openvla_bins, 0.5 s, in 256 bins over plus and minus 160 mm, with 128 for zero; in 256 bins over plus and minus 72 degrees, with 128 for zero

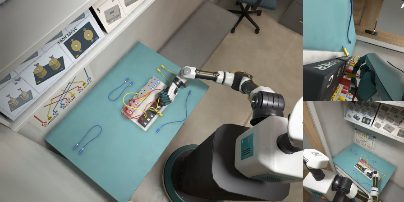R 40 -8 1327, -91 27 31, 11 89 -44, 1, tips 15 34 106, 20 56 108, 7 45 63, -10 43 56, -22 42 51. Base. Camera 1272, 5 -41 -91

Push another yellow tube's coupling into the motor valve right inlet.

128 128 126 128 128 128 0 128 128 128 128 128 128 128 128 128 128 128 128 128 128 128 128 128 128
